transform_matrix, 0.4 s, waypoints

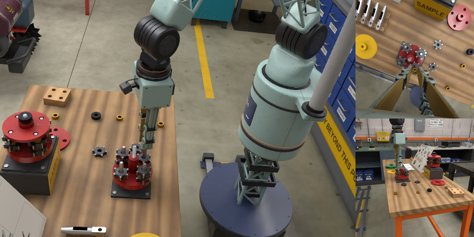R 577 418 152, 0 -1 -100, 25 -97 0, 23. Camera 615 1255 924, -11 -77 -63, -99 4 13
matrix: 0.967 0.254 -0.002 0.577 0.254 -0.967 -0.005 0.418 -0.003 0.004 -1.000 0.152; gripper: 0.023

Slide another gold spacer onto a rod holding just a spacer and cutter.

matrix: 0.966 0.257 -0.003 0.577 0.257 -0.966 0.002 0.417 -0.002 -0.003 -1.000 0.142; gripper: 0.000
